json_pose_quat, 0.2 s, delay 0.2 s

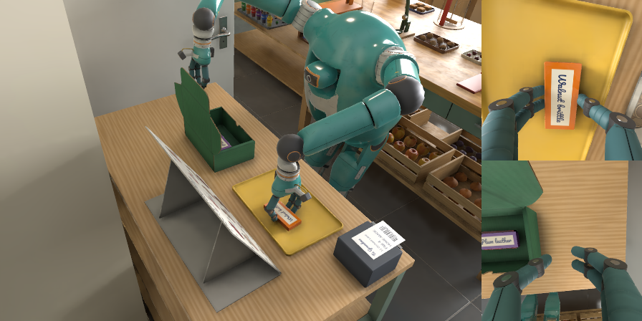R 541 -189 147, 12 -1 -99, 0 -100 1, 29, tips 0 -24 145, 12 22 147, -12 22 147. L 543 378 22, 1 1 -100, 99 14 1, 45, tips 0 31 146, 12 -31 147, -12 -31 147. Base. Camera 1040 992 888, -38 -66 -65, -87 48 2
{"right": {"position": [0.541, -0.189, 0.147], "rotation": [0.004, 0.998, 0.001, 0.061], "gripper": 0.029, "thumb": [0.000, -0.024, 0.145], "index": [0.012, 0.022, 0.147], "middle": [-0.012, 0.022, 0.147]}, "left": {"position": [0.543, 0.378, 0.022], "rotation": [0.000, 0.658, 0.753, 0.005], "gripper": 0.045, "thumb": [0.000, 0.031, 0.146], "index": [0.012, -0.031, 0.147], "middle": [-0.012, -0.031, 0.147]}, "base": [0.000, 0.000, 0.000]}

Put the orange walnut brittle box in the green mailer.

{"right": {"gripper": 0.030, "index": [0.012, 0.023, 0.147], "middle": [-0.012, 0.022, 0.146]}, "left": {"position": [0.543, 0.378, 0.044], "rotation": [0.001, 0.658, 0.753, 0.006], "gripper": 0.030, "thumb": [0.000, 0.022, 0.144], "index": [0.012, -0.024, 0.146], "middle": [-0.012, -0.024, 0.146]}}
